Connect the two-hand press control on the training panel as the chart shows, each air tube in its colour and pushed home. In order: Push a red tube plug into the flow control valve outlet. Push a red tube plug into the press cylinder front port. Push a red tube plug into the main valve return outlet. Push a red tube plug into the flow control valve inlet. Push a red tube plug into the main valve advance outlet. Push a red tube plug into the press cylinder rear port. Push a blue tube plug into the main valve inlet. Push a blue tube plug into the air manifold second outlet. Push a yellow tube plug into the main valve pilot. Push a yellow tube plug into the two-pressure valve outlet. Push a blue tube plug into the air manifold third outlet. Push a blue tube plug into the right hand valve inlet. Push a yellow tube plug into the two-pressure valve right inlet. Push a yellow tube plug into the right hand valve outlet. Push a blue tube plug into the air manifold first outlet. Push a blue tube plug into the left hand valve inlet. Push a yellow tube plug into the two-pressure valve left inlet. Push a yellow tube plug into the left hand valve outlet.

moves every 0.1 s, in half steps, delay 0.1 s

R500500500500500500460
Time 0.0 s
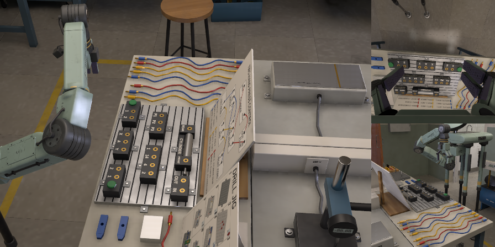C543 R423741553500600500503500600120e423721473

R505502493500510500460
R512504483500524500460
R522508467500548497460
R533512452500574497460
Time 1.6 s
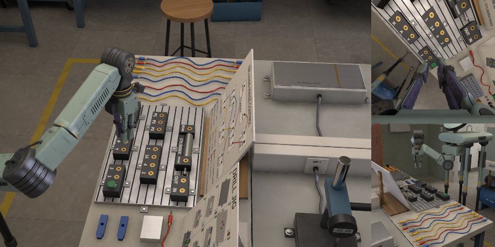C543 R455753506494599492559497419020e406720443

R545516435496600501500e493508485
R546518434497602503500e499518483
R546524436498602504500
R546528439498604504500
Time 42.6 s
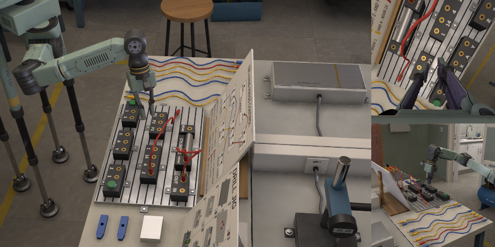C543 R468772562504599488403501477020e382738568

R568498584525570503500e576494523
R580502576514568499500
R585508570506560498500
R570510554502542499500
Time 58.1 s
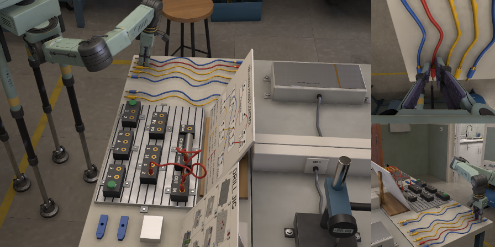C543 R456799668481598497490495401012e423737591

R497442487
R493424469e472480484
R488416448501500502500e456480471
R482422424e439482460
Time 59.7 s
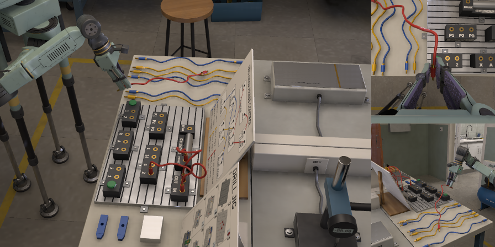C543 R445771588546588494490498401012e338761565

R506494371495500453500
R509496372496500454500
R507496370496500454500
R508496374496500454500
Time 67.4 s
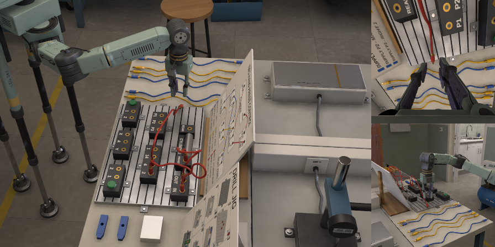C543 R493782591499600499405500531028e406740577

R498554488496490501500
R498544494497496500500
R499534498
R499522498
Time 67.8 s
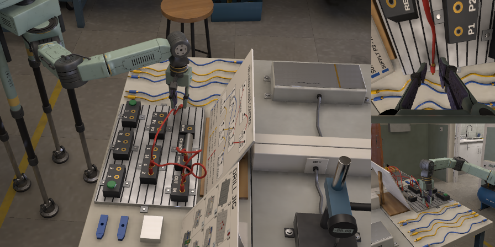C543 R493792589499600497404500526028e405744575

R500510500
hold
R501500502
hold
R500500500
hold
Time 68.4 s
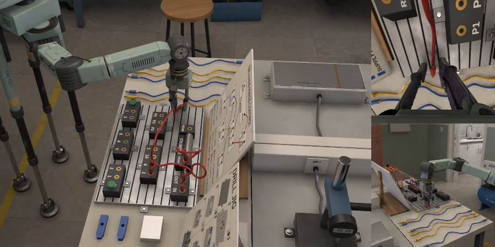C543 R493794589499600497404500527028e405744575

hold
hold
R500500500500500500472
hold
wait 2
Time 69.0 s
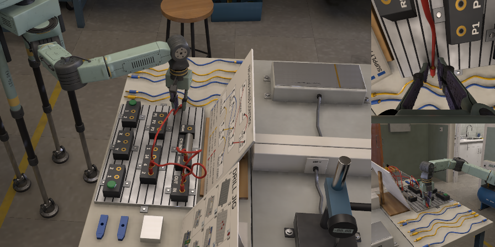C543 R493794589499600497404500527013e405744575

hold
hold
hold
hold
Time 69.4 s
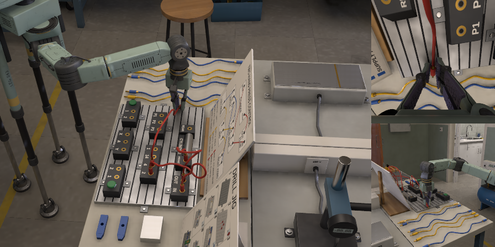C543 R493794589499600497404500527012e405744575

R500494500
R500484500
R499468498500494500500
R495452491500482500500
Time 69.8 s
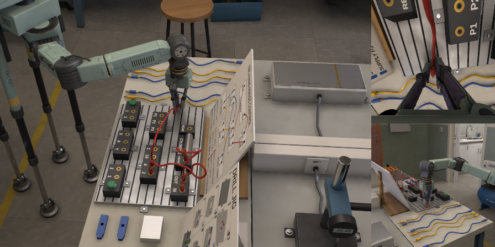C543 R493790589499600497403500525012e405743575

R488444482498466501500e490486500
R482446471497448500500
R478452464490436498500
R473458457481430495500
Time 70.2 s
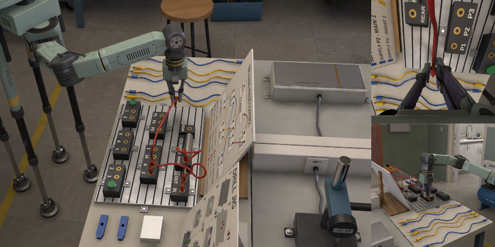C543 R489778583502600493401501489012e401739575

R473466457472432492500
R475474453466436487500
R476480452462438479500
R479484450464436472500
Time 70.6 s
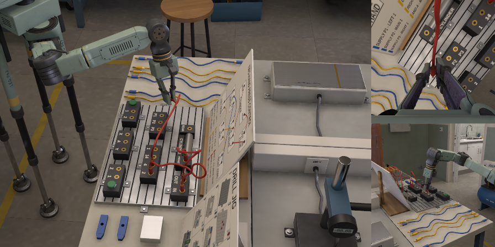C543 R484772573520594474418501442012e386736570

R484486449469436468500
R489488452472438466500
R500494459477438462500
R512498464480436457500
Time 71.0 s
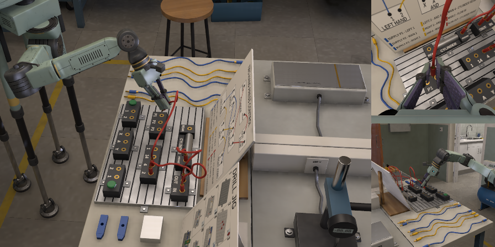C543 R482770563556579473455501411012e362748563

R530504470483444454500
R549514478485456450500
R563526485490470454500
R568536488495486463500
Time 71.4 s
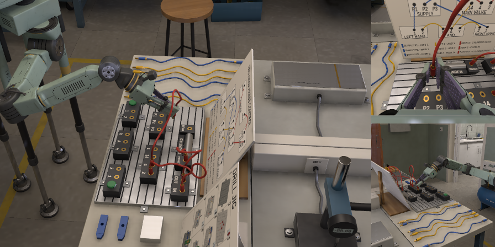C543 R491772558585552490488500401012e354773562

R557538494498496476500
R534530498
R516520500500500497500
R506508501
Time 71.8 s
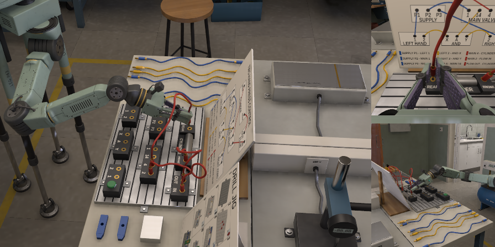C543 R499778557590542491490500400012e358783562

hold
hold
hold
hold
R500510500499500498500
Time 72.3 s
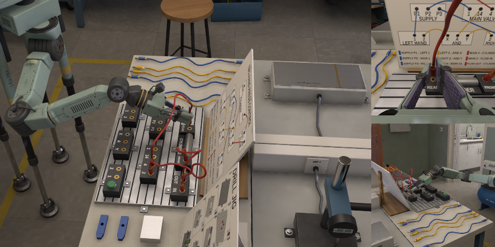C543 R499779557590542491490500400012e359783562

R500520500497500497500
R500526500497500497500
R498526501
R500532500
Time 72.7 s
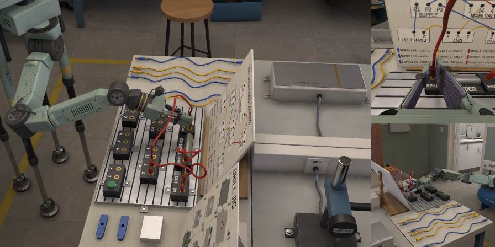C543 R499783557591539490490499401012e357787563

R503538500
R503530500
hold
R503510500
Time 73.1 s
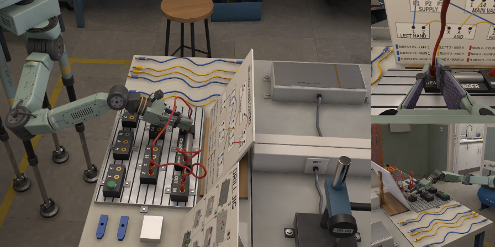C543 R499785557592538490490498401012e357790564

R500504500
R500502500
hold
hold
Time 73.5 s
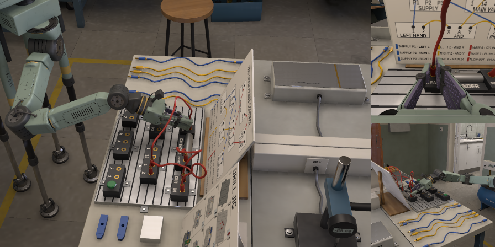C543 R499785557591540491490499400012e357789563

R500502500500500503510
R500502500500500503508
hold
hold
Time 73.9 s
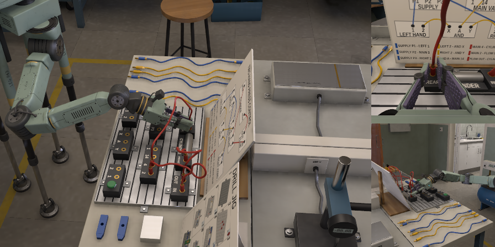C543 R499786557591541490490499400020e357788563

R496496501
R488492502
R473482504
R453468505500500503500
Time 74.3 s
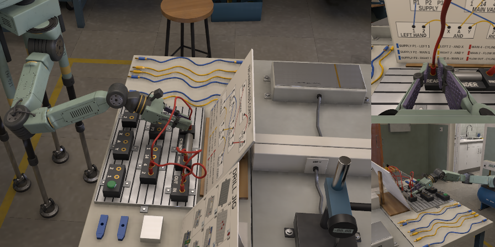C543 R496784558591541490490498400020e355787563

R432458512500500516500
R421454523502500534500
R419462543506500552500
R424474565507500569500
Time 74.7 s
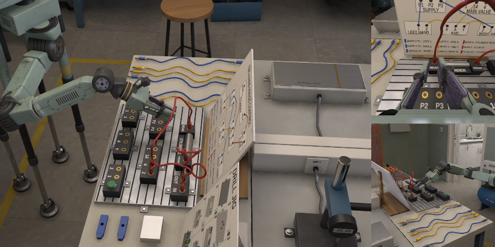C543 R480775563580560491490498401020e347771563

R432488587508500579500
R440498601507502582500
R441504608507502585500
R441504608506502583500
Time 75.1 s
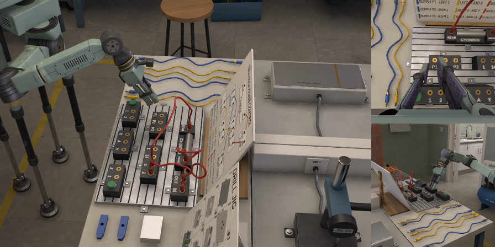C543 R466774583533594494490497401020e361741565

R441502611506502577500
R442504612506502567500
R445510610505502547500
R446520608502502527500
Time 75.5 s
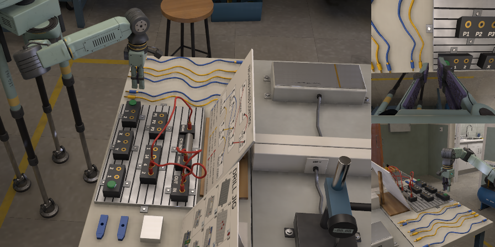C543 R454775606487599497490496401020e379728572

R454524592500502513500
R468522565
R482516538
hold
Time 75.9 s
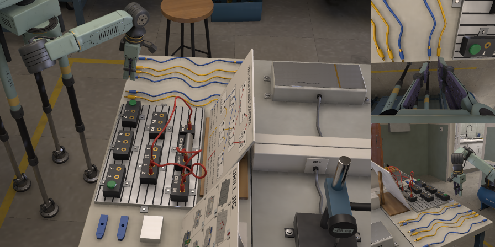C543 R446780621482598496489494401020e381726574

hold
hold
hold
hold
R506510501500500500504
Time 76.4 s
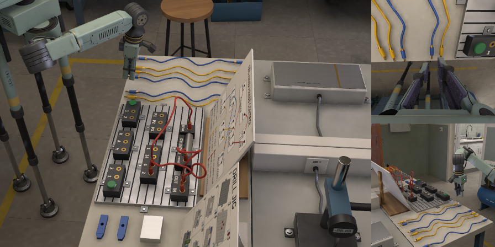C543 R446780621482598497489495401020e382726574

R514524501
R521542501
R523554499
R517558499e522530492
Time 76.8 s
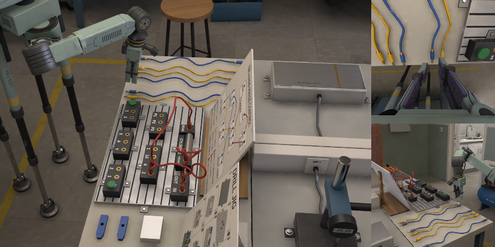C543 R449786621481598497489495401024e386729573

R512556498500500500500e518532490
R504546499
R502534499
R500520500
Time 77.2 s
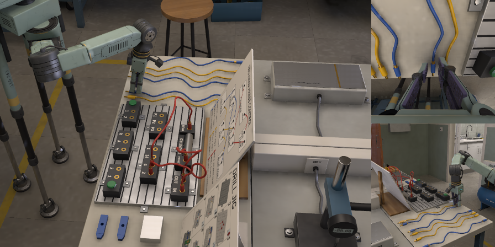C543 R451798621481598497489495401024e389735571

R499510498
hold
hold
hold
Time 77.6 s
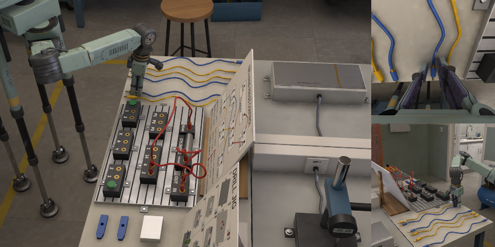C543 R451799621482598497489495401024e388735571

R500502500
hold
hold
R500502500501502502476
hold
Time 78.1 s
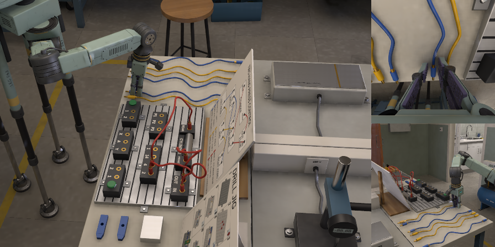C543 R451799621481598497489495401024e388735571

hold
hold
hold
hold
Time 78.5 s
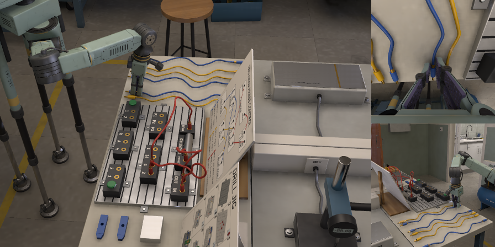C543 R451799621481598497488495401012e389735571

R500502500
hold
R500496500
R500484500
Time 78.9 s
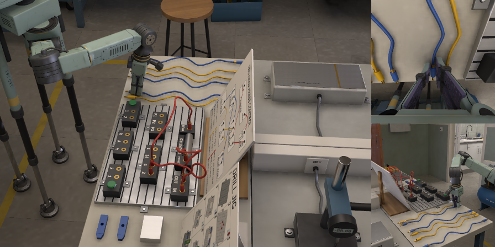C543 R451799621481598497489495401012e388735571

R499462496
R494438487
R489420468500498497500
R482410443499498496500
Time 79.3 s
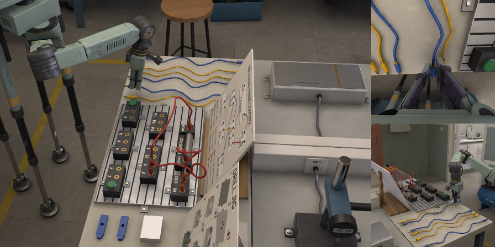C543 R450787617482598497489495401012e384730572

R475422422500500487500
R472440402499498470500
R472462386496498454500
R480478377495498440500
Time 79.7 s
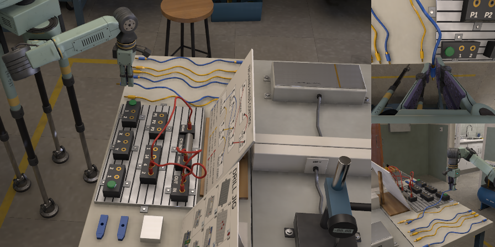C543 R445773597504600496489497401012e360733568

R492488373493498431500
R502490367492498427500
R512490369493498425500
R519490371492498427500
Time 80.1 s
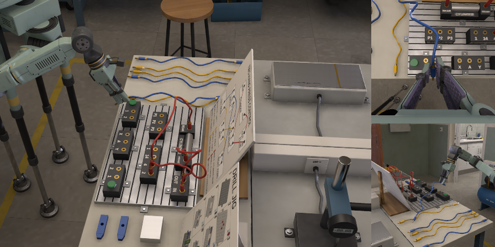C543 R445771569553584493490498400012e331759567

R525492369492498424500
R531494374495500424500
R545504391494500430500
R566516413494500435500
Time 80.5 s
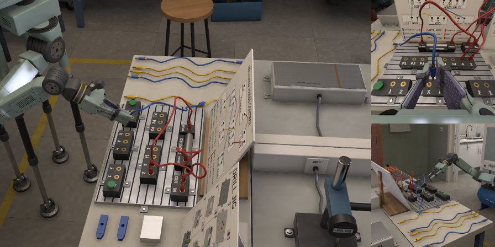C543 R451769542589545492491499400012e327794573

R581530441495502450500
R584542470499502470500
R570542487
R544532497502500496500
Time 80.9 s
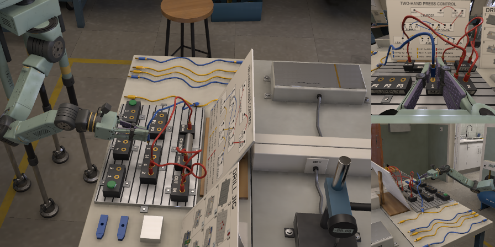C543 R467776533597521490490499400012e339810575

R523518502502500499500
hold
R503504503
hold
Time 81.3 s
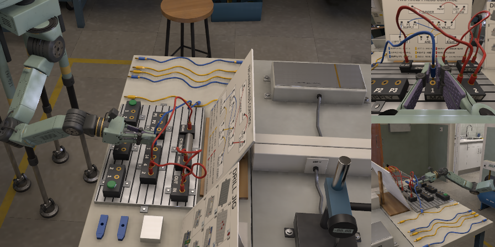C543 R470779533598520490490500400012e340812575

hold
hold
hold
R501508502499500498500
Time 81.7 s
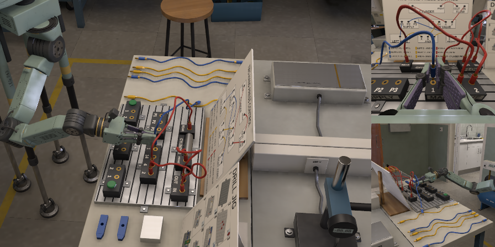C543 R470779533598520491490500400012e340812575

R498518501499500496500
R500524500
R500524500
R503530500
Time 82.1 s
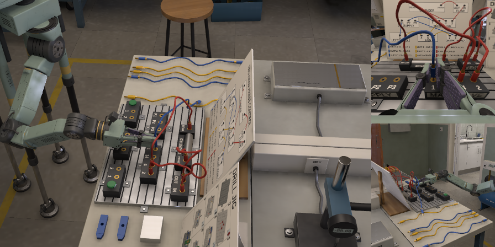C543 R470783533598517490490499400012e340816578

R503536500
R503528500
hold
R503510500
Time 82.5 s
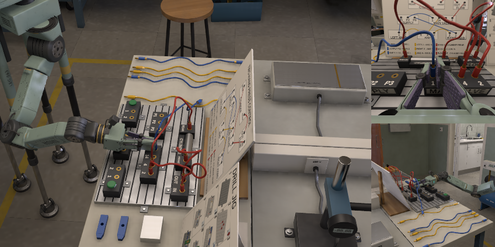C543 R470785533598516490490499401012e340818579

R501504502
R501502502
hold
hold
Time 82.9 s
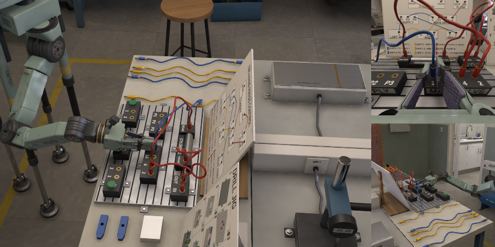C543 R470785533598518490490499400012e340817579

hold
R501502502500500500510
R501502502500500500508
hold
